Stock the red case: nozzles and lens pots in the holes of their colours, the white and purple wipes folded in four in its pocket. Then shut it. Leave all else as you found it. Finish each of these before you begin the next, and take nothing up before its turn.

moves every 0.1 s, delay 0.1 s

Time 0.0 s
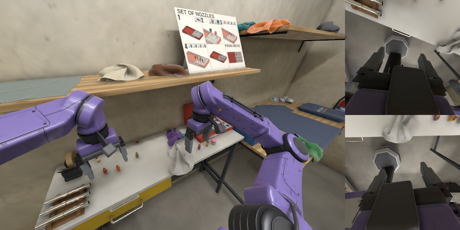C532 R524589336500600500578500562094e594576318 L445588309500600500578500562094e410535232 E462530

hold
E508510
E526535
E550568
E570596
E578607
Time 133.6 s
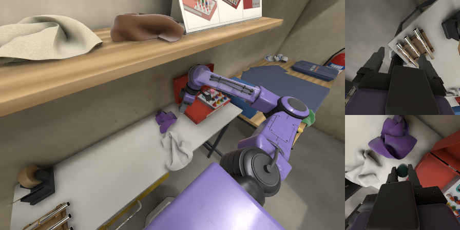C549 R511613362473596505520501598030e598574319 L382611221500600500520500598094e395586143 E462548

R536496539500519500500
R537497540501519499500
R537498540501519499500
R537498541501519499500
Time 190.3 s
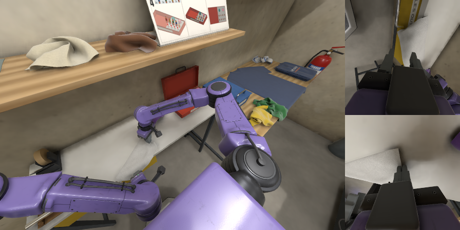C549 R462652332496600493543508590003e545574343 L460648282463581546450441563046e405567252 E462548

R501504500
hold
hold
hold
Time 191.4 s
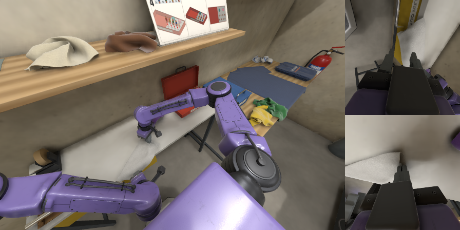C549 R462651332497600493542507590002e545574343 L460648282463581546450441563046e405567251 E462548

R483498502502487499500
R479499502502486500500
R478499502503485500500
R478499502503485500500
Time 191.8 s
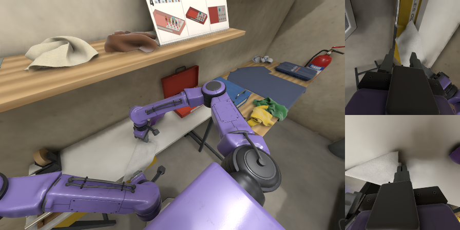C549 R458651332499600496529504596002e538573342 L460648282463581546450441563046e405567251 E462548

R478499501502485500500e477505498
R478500501502485500500e477505497
R478500500502485500500e478506496
R477500500502485500500e479505495
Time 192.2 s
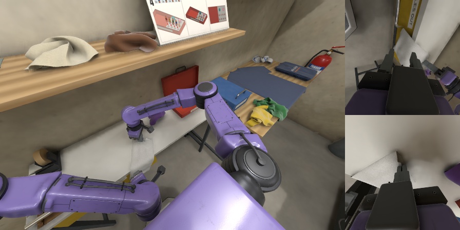C549 R450650332500600499510501599002e530574341 L460648282463581546450441563046e405566251 E462548

R477500499501485500500
R478500499500484500500
R478501498500484500500
R478500498500484501500
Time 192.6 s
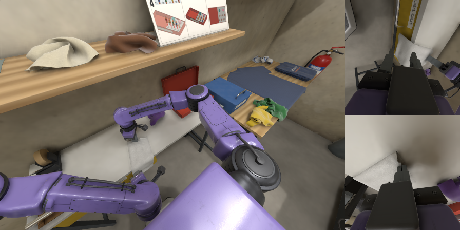C549 R442651332501600500491500600002e522576339 L460648282463581546450441563046e405567251 E462548

R478500497500485501500
R478500497500485501500e480509492
R478500496501484500500
R478500495501484500500
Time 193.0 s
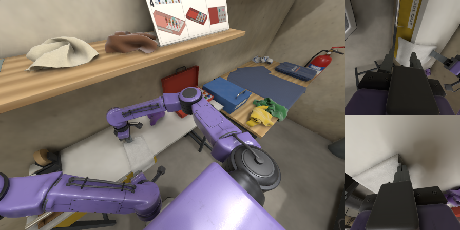C549 R434651331500600500472501596002e515578337 L460648282463581546450441563046e405567251 E462548

R479500494501484500500
R479500493500485500500
R479500493500485500500
R480500492500486501500
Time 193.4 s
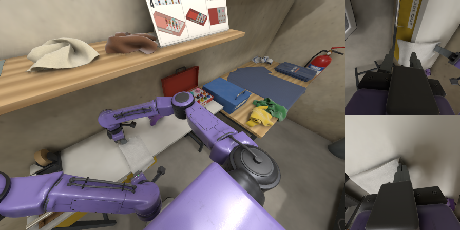C549 R426652329501600500454500589002e508581333 L460649282463581546450441563046e405567251 E462548

R483500493500487501500e486506491
R487500494500490501500e490506493
R490500496500492500500
hold
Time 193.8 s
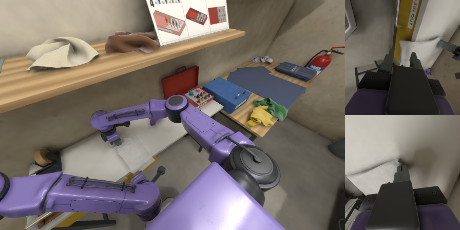C549 R420651327500600500440500580002e502582329 L460648282463581546450441563046e405567251 E462548

hold
hold
hold
hold
hold
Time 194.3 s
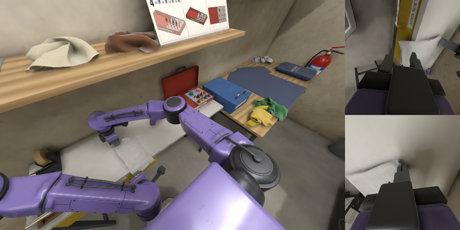C549 R418651326501600500437500578002e501582328 L460648282463581546450441563046e405567251 E462548

hold
R499499502
R498499504
R497498507
R497498509500500501500
R498497511
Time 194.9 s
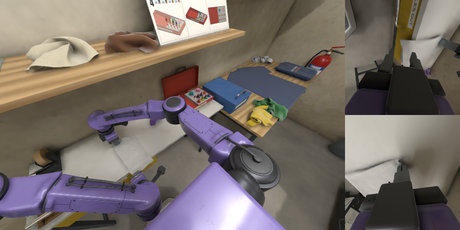C549 R418651327501600500437500578002e500582328 L460648282463581546450441563046e405567251 E462548

R499498511
R501498511
R503499511
R505499510
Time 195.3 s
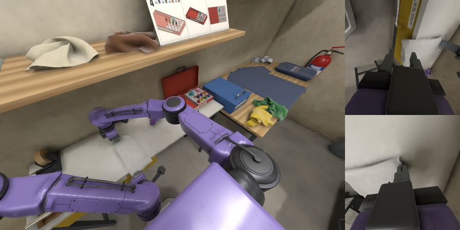C549 R417650331500600500437500578002e500582328 L460648282463581546450441563046e405567251 E462548

R507500510
R507500508
R506500507
R505500506
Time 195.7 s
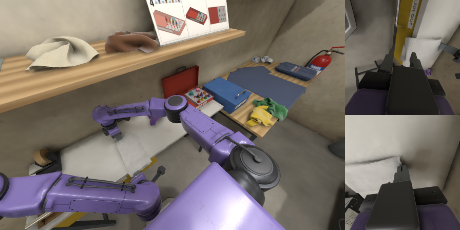C549 R419650335500600500437500578002e502581329 L460648282463581546450441563046e405567251 E462548

R503500505
R502500503
hold
hold
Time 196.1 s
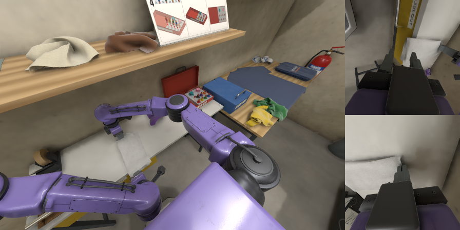C549 R421650337500600500437500578002e503581330 L460648282463581546450441563046e405567251 E462548

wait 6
R500497499e501504500
R500493499e502500501
R501489499e503496502
R501485499e501493502
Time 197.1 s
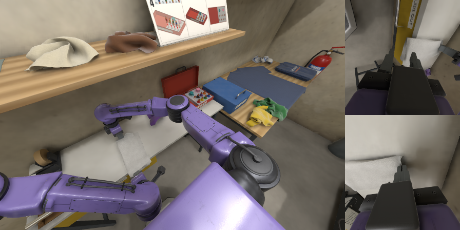C549 R421649337500600500437500578002e504582330 L460648282463581546450441563046e405567251 E462548

R502483498
R503483498499500499500
R504484499
R505484500500501500500
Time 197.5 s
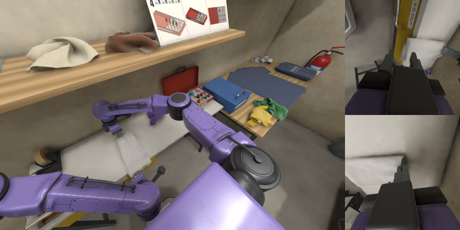C549 R421644336500600500437500578002e505579331 L460648282463581546450441563046e405567251 E462548

R505485500500502500500
R505486500500502500500
R504490499
R503493500500501500500
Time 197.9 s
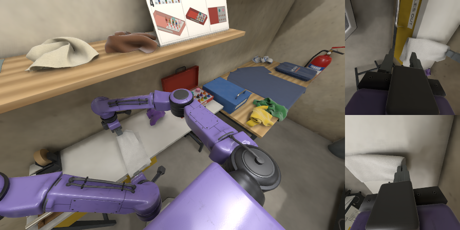C549 R423638336500600500439500579002e506576332 L460648282463581546450441563046e405567251 E462548

R501496500
hold
hold
hold
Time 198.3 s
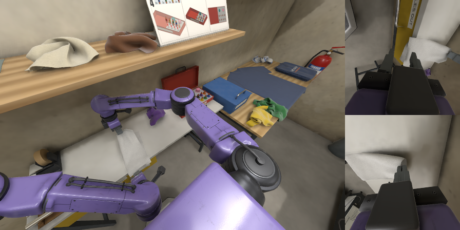C549 R424636336500600500440500580002e507575333 L460648282463581546450441563046e405567251 E462548

hold
R504500501500502500500
R508501503500504500500
R513502507500506500500
R516503509500508500500e515501508
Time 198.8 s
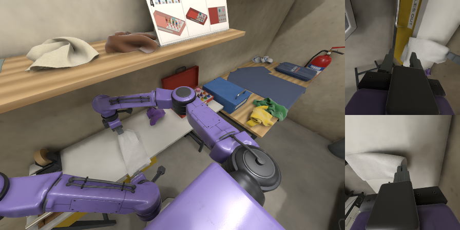C549 R425637337500600500442500582002e509574333 L460648282463581546450441563046e405567251 E462548

R517504510500508500500e516502508
R517506509500508500500e516503507
R516508508500507499500e515502506
R513509507500507499500e511503504
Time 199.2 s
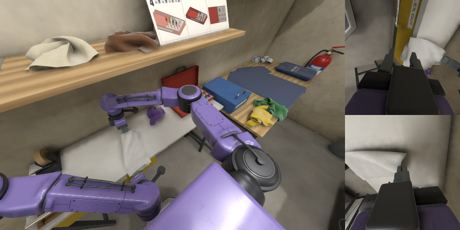C549 R431638340500600500450500587002e514574336 L460648282463581546450441563046e405567251 E462548

R510507505500505499500
R507505504500504500500
R504503502
hold
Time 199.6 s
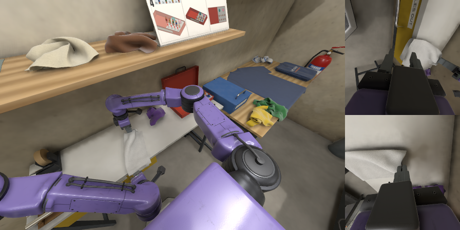C549 R435641342500600500456500590002e517575338 L460648282463581546450441563046e405567251 E462548

hold
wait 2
R499500501 L500499501499503499500
L501497502497507498503
R497500502 L501495504494511497500
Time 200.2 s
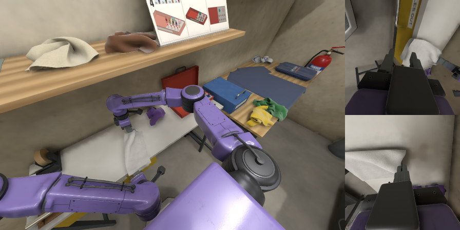C549 R435641342500600500456500590002e518576338 L460648282465581546450442565046e404567251 E462548

R496500503500499500500 L501494505493514497496
R495499504 L501493505492516497500
R496499504 L502493505492517497500
R496499504500499500500 L502493505492516496500
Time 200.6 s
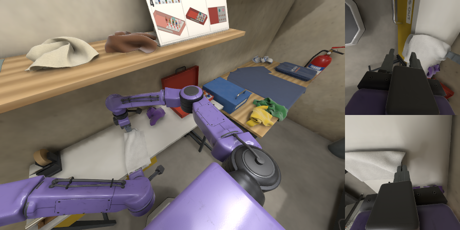C549 R433641343500600500455500589002e517576337 L460646284475586544461450577044e399566246 E462548

R496500504 L502494505492516496500
R496500504 L502494505492516496500
R496500504500499500500 L502495505492517496503
R496500503 L502495506492517497500
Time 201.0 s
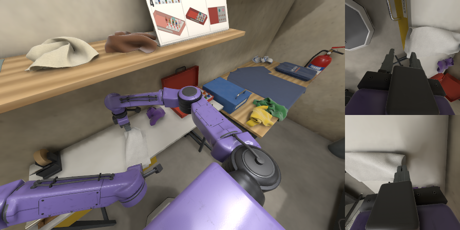C549 R432641345500600500455500589002e515576337 L461644286488591539476460588044e393566240 E462548

R497500503500499501500 L501496507492517498497
R497500503501499501500 L501496508492516500500
L501496509493516502500
R498499502500499500500 L502497510493517503500
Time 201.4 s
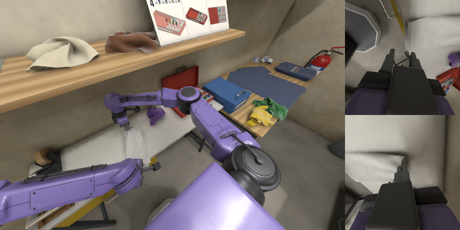C549 R431641346500600500453500588002e514576336 L461642288496595531494469595042e391565237 E462548

R498499502 L502498510493518503500
R498499502500499500500 L501498511493517502500
R498500502500499500500 L501498511493517502500
R498500502 L501498511493517502500
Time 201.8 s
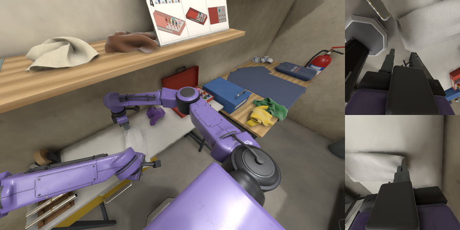C549 R430641347500600500452500588002e513576336 L462642292499597523516477596042e393563239 E462548

R498500502500499500500 L501499510493517503500
R498500502 L501499510493517503500
R498500502500499500500 L501499510493517503503
R498500502500499500500 L501498511493517503500
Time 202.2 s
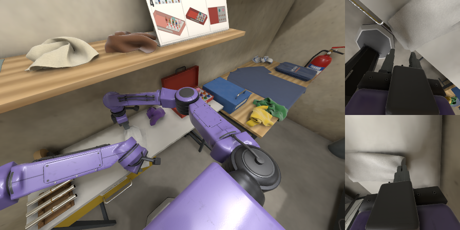C549 R429641348500600500451500587002e512576335 L462641296500599514537487592043e396561242 E462548

R498500502 L500498511493517502495
R498500502 L500498510493517502500
R498500502500499500500 L500498510494517502500
R498500501 L501498510494517503500
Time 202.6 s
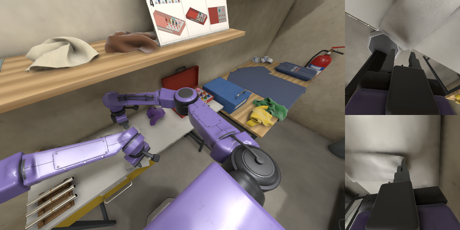C549 R428641348500600500451500587002e511576335 L462641299499600506556496583040e400560246 E462548

R498500501 L501498511494517503500
R498500502500499500500 L500498510494516503500
R498500502 L500498509494514502500
L500499507495511502500
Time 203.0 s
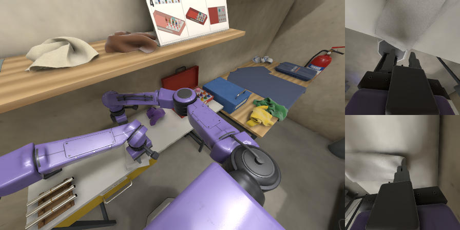C549 R428641349500600500449500586002e510577334 L462640303496600499572504570040e405559250 E462548

L500499505497508501500
L500500503
R500499500
hold
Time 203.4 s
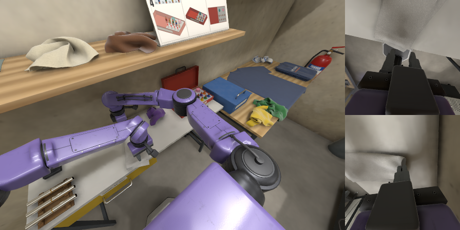C549 R427641349500600500449500586002e509577334 L462640305494600495578507563040e408558252 E462548

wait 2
R500500500 L500501500500501500500
L500503501500502501500
L500505502500503501500
L501506502500504500500
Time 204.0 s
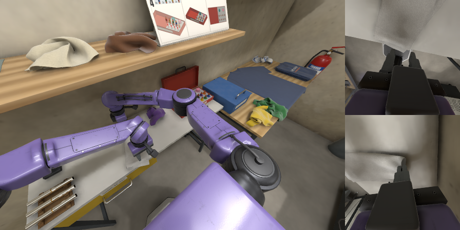C549 R427641349500600500449500586002e510577334 L462640305494600495578508562040e409558252 E462548

L501506502500504500500
L500506502500504500500
L500506502500504500500
L500507502500504500500
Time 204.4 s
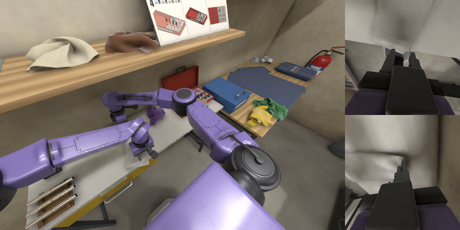C549 R427641349500600500449500586002e510577334 L462643306493600495581508558040e409559253 E462548

L501507503500504500500
L501507503500504500500
L501506502500504500500
L501506502500504500500
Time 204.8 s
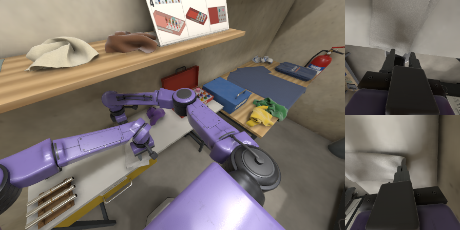C549 R427641349500600500449500586002e509577334 L463645307493600496584508553040e410561254 E462548

L500506502500503500500
L500506502500503500500
L500506502500504500500
L501506503500504500500
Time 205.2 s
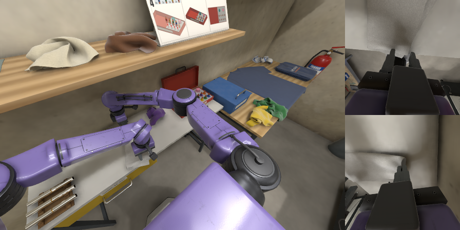C549 R427641349500600500449500586002e509577334 L463647308493600496586508550040e411562255 E462548

L501506503500504500500
L501507502500504500500
L500507502500504500500
L500506502500504500500
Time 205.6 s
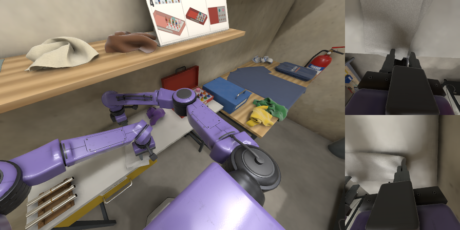C549 R427641349500600500449500586002e509577334 L463650309493600496589508545040e412563255 E462548

L500505502
L500505501
L500505500
L500505499
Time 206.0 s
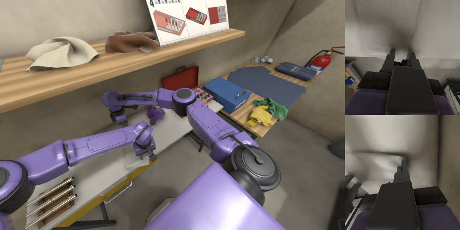C549 R427641349500600500449500586002e509577334 L463652309493600496590508543040e413565256 E462548

L500505499
L500505500
L500500500
hold
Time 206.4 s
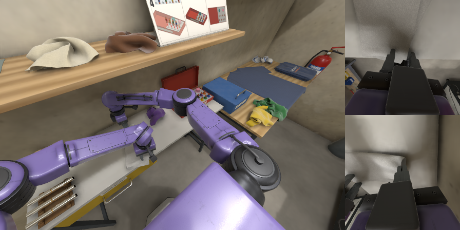C549 R427641349500600500449500586002e509577334 L463653310493600497590508543040e413565256 E462548

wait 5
L500501500
hold
L500502500
L500502500500500500460
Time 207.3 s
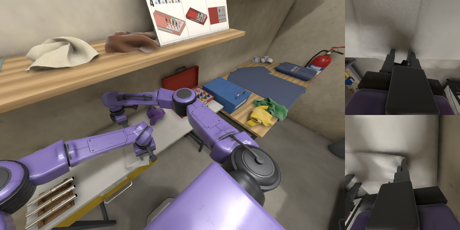C549 R427641349500600500449500586002e509577334 L463653309493600496590508543040e413565256 E462548

hold
hold
hold
hold
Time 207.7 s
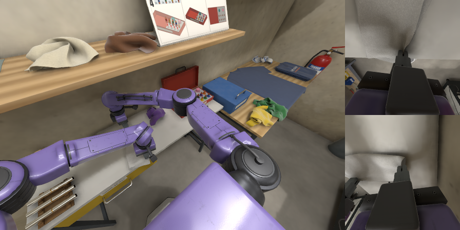C549 R427641349500600500449500586002e509577334 L463653309493600496590508543003e413565256 E462548

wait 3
L499499499501499500500
L498496498501498499500
L496491498502497497500
L496487498502497496500
L496485498502497496500
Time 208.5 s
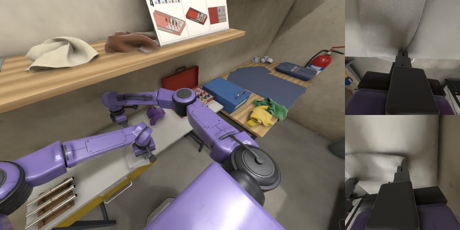C549 R427641349500600500449500586002e509577334 L462652309494600497589507545003e411565255 E462548

L497486498501497496500
L497490498501498497500
L498493498501499498500
L499496499501499499500
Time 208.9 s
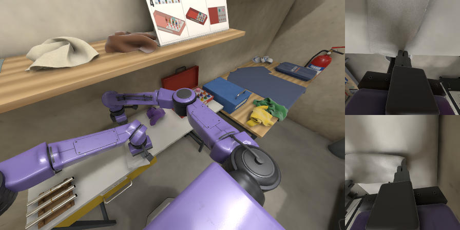C549 R427641349500600500449500586002e509577334 L461647308499600499588501548003e407563252 E462548

L500498500
hold
hold
hold
R499498499500504500500 L498498498
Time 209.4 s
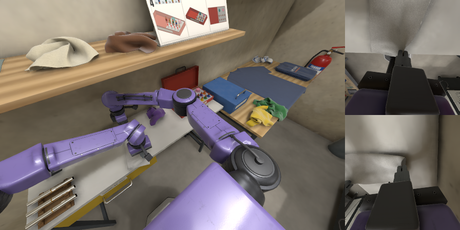C549 R427641349500600500449500586002e509577334 L461646308500600500587500548003e406562251 E462548

R499497498500509500500 L496496496
R498495496500515500500 L493493494500499500500
R498493495500519500500 L491491493
R497492495500522500500 L490490492
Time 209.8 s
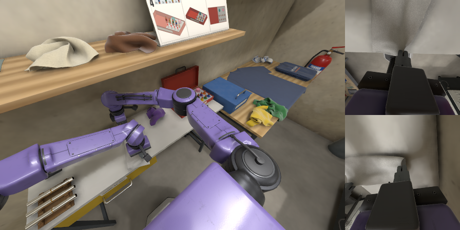C549 R427640349500600500457500590002e509576334 L460645307500600500587500549003e404562250 E462548

R497492495500522500500 L489489492500499500500
R497493494500522500500e497496499 L490490491
R497493494500522500500 L489490491499498500500
R497494494500523500500 L490491491
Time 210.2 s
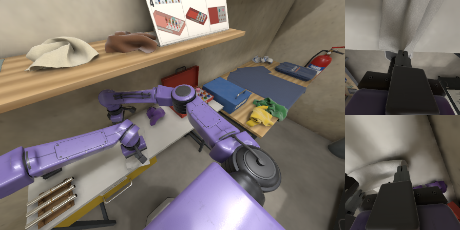C549 R426637347500600500483500599002e508572333 L456641304500600501587500550003e401559247 E462548

R497494495500522500500 L489492492
R496495495500522500500 L490493491500499499500
R496495494500522500500 L490493491
R495496494500523500500 L491494491500498500500
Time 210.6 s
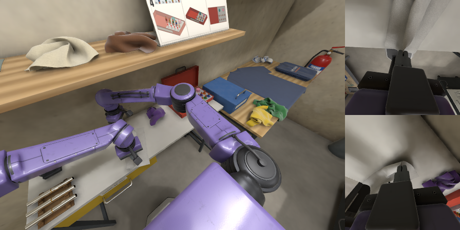C549 R425635345500600500510500599002e507570333 L452638301500600500586500551003e398557243 E462548

R495496494500522500500e495496497 L491495492
R495497494500522500500e495498497 L491496492500498500500
R495498494500522500500 L490496492
R495498493500522500500 L491496491500498500500
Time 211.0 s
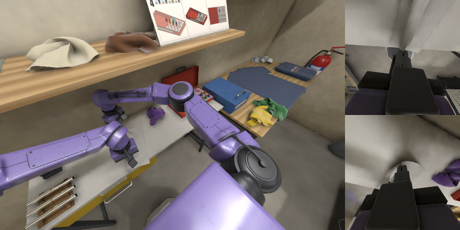C549 R423634343500600500537500593002e506568332 L449636298500600500585500552003e395555239 E462548

R494498493500522500500 L490496491
R494498494500522500500 L491496491500498500500
R495498494500522500500 L491496491
R494498494500523500500 L491497491500498500500
